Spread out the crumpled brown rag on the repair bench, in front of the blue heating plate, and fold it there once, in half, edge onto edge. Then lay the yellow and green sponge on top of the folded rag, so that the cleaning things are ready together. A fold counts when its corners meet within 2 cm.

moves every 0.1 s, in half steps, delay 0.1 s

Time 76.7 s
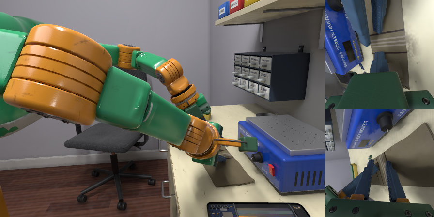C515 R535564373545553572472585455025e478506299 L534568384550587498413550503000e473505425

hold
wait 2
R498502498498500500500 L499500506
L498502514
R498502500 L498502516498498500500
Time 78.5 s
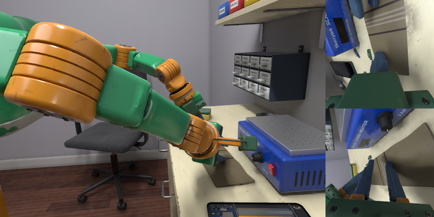C515 R535564373545553572472585455025e478506299 L533568397550587497413550502000e468505434

hold
hold
hold
R495476495500500502500 L499468504501500496514
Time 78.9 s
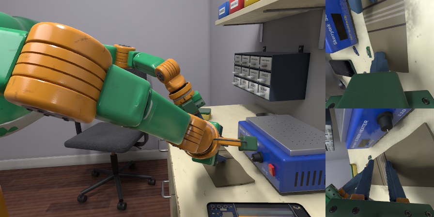C515 R535564373545553572472585455025e478506299 L533568398550587497413550502000e468505434

R490454487 L498438514499498492521
R482456482498502502500 L490436530493488493500
R475468477496506503500 L484448545485478492506
R475478477496506503500 L482462549481474492500
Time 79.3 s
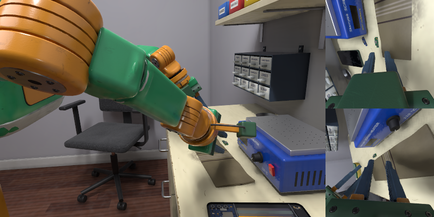C515 R532556370546555570469583454026e477496294 L532556404555583497417555492027e463501442

R477486479498506502500 L484472548479472495506
R479492481498506502500 L484480546477472495500e462490533
R479494481496506503500 L484486546477472497505
R479494479496506503500 L484486546477472497500
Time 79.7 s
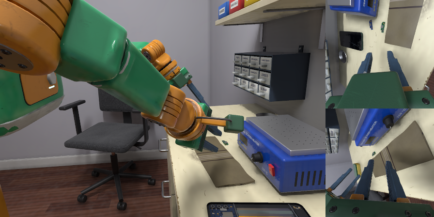C515 R527554365548557566466582454026e475492289 L529551415559580495423554465038e454499450

R479494479498506502500 L486488546479472497506
R477494479498506502500 L488492548479474497500
R477494479496506503500 L490494550477474497507
R477494477496506503500e485494478 L493496551476474499500
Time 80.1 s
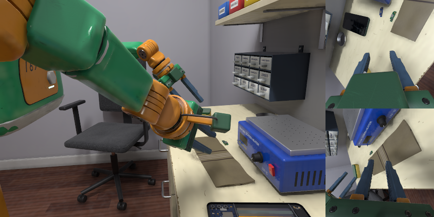C515 R523552360550559563462580454026e472489285 L526549425562578493434548442051e444499455

R477492475498506502500e485498480 L495500553476474499506
R475492475498506502500 L497502553476474499500
R475492475498506502500 L497500551477474497507
R474492473496506503500 L497502553477474497500
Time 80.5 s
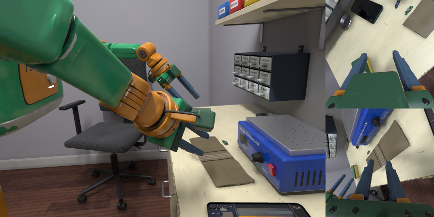C515 R518550355553561559459579455026e468488279 L526549437565576491448535422064e438498457

R474492473496506503500 L497504555475476497505
R474494473498506502500e479502479 L497506555475476497500
R474494473498506502500e474508473 L497508557475476495506
R474492473498506502500e475506477 L497512553475476495500
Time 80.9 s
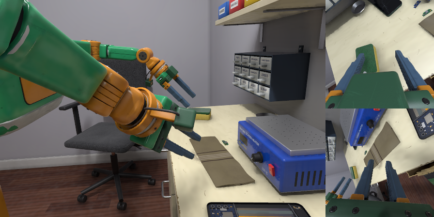C515 R512549349554563555455578456026e463487274 L525551450569572488464519408075e434499458

R472492473498506502500e473506475 L497514555475476497505
R474494473498506502500e471514476 L497516553475478497500
R477496477498506502500e475512481 L498516549479480497500
R486498486e487506492 L500510528488488498500
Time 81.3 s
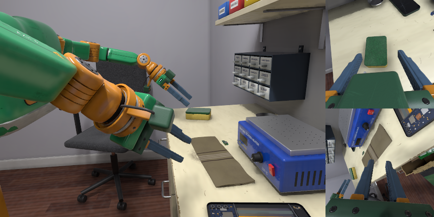C515 R507547344556565552452576457026e456490268 L525554462573567487481501402080e433500458

R495500495 L499504508
L498500500
hold
hold
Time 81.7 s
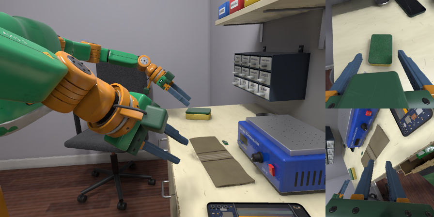C515 R506547343556565551451576457026e456490268 L525555463573567487482500402080e434500458

hold
hold
L499498496
hold
hold
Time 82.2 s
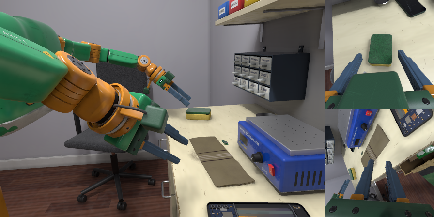C515 R506547343556565551451576457026e456490268 L525554463573567487482500402080e434500458

L498498498
hold
L508506497
L527520492
L539532489500502500500
L541538489
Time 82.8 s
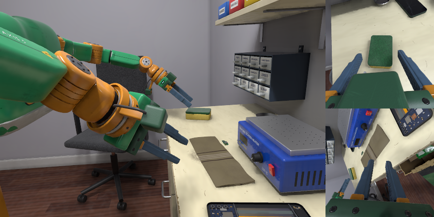C515 R506547343556565551451576457026e456490268 L530557462573567486482500402080e440503456

L535536489502500498496
L523532493
L512522496
L504508497
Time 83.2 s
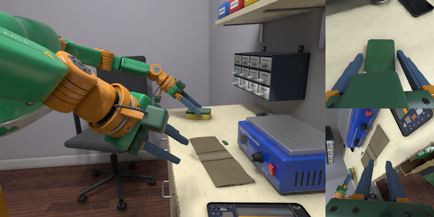C515 R506547343556565551451576457026e456490268 L537565460573566486481500402076e447509452

hold
hold
L498498500500500500478
hold
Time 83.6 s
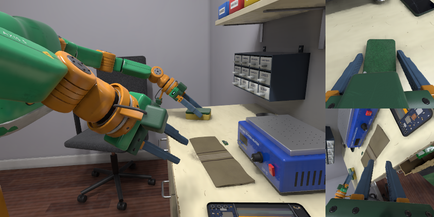C515 R506547343556565551451576457026e456490268 L537566460574566486481500402075e447509452

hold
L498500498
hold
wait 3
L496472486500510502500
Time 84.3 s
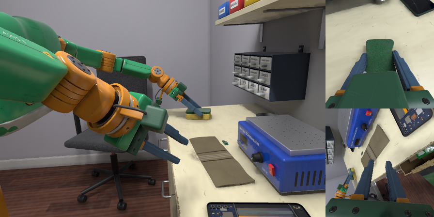C515 R506547343556565551451576457026e456490268 L537566460574566486481500402055e447509452

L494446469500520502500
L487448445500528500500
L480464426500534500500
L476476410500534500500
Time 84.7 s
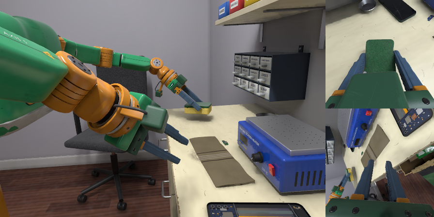C515 R506547343556565551451576457026e456490268 L535556450569567472462500407062e445504454

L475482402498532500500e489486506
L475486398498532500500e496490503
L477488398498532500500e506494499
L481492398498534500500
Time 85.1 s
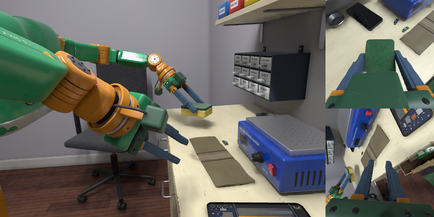C515 R506547343556565551451576457026e456490268 L530553428560567457442500418065e443502455

L486494397498536500500
L495498398498536500500
L501500399498536498500
L505502400500538498500
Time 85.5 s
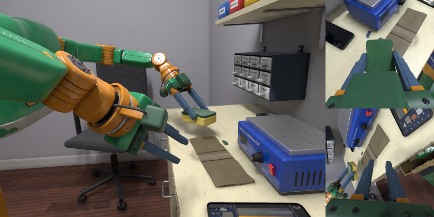C515 R506547343556565551451576457026e455490268 L529553407547567443423500436055e451504451

L507504402500538500500
L510506404498536500500
L510508406498534498500
L505514417500530498500
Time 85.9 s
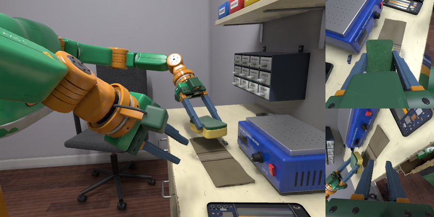C515 R506547343556565551451576457026e455490268 L531555386529567432408499460055e464508439

L501520433500526500500
L500524454500518500500
L499528474500510498500
L496530486500506498500
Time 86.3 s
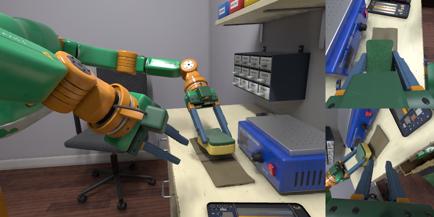C515 R506547343556565551451576457026e455490268 L532560375519567428403499474055e471511427

L497528492
L498516498
L496506501
hold
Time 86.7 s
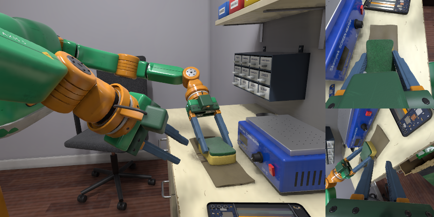C515 R506547343556565552451576457026e455490268 L532565374518567428403500476055e471513424

hold
L498498500
hold
L498496500500500500522
L496494501500502500500
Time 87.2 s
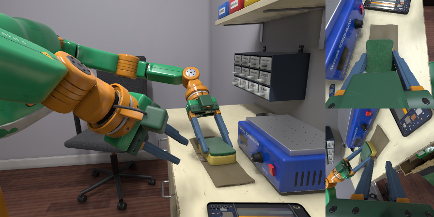C515 R506547343556565552451576457026e455490268 L532564374518567428403500475056e472513424

L495478505500502498515
L495450511e495472525
L492432519500500500500e498460529
L490426528502500502500
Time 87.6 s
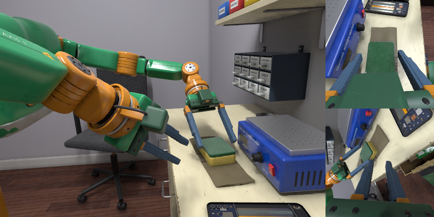C515 R506547343556565552451576457026e455490268 L532557376518567428403500476080e471507429

L487424538504500501500
L484430546506500503500
L484442548510502503500
L486452548510502503500
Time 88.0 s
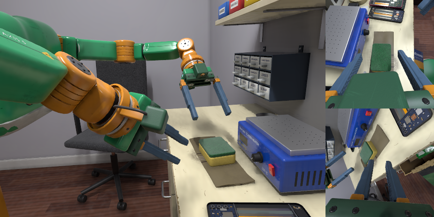C515 R506547343556565552451576457026e455490268 L529541385518571431403500475080e468499435

L489468536508500503500
L494486517
hold
hold
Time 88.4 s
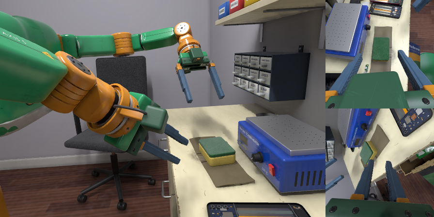C515 R506547343556565552451576457026e455490268 L528536391516574435403500476080e468496436

L496500499
hold
hold
hold
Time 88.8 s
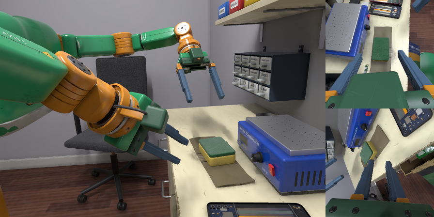C515 R506547343556565552451576457026e455490268 L528536391516574435403500476080e468496436

hold
L498502500
hold
L496500501
hold
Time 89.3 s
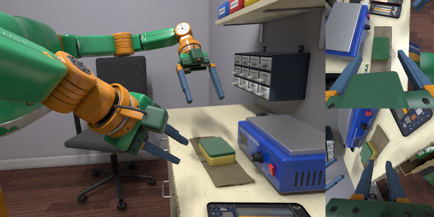C515 R506547343556565552451576457026e455490268 L528536391516574435403500476080e468496436

hold
hold
hold
hold
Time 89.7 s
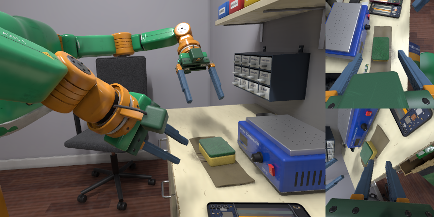C515 R506547343556565552451576457026e455490268 L528536391516574435403500476080e468496437

hold
hold
hold
